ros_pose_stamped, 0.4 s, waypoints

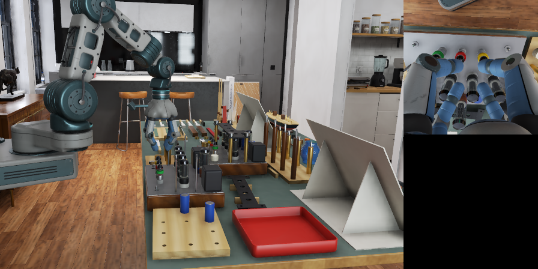R 439 -84 168, 1 0 -100, 91 42 1, 39, tips 0 -29 158, 29 0 158, 0 29 157, -29 0 158. Base. Camera -113 -1197 470, 53 82 -21, 84 -54 2
pose: {position: {x: 0.4393, y: -0.0843, z: 0.1680}, orientation: {x: 0.540, y: 0.841, z: 0.003, w: 0.002}}
gripper: {position: 0.0391}
thumb: {thumb_x: 0.0000, thumb_y: -0.0291, thumb_z: 0.1576}
index: {index_x: 0.0288, index_y: 0.0000, index_z: 0.1575}
middle: {middle_x: 0.0000, middle_y: 0.0289, middle_z: 0.1573}
ring: {ring_x: -0.0290, ring_y: 0.0000, ring_z: 0.1575}
base: {forward: 0.0000, left: 0.0000, turn_left: 0.000}

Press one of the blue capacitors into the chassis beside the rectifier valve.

pose: {position: {x: 0.4130, y: -0.2378, z: 0.2087}, orientation: {x: 0.552, y: 0.834, z: -0.002, w: 0.001}}
thumb: {thumb_x: 0.0000, thumb_y: -0.0292, thumb_z: 0.1576}
index: {index_x: 0.0287, index_y: 0.0000, index_z: 0.1578}
middle: {middle_x: 0.0000, middle_y: 0.0285, middle_z: 0.1579}
ring: {ring_x: -0.0292, ring_y: 0.0000, ring_z: 0.1575}
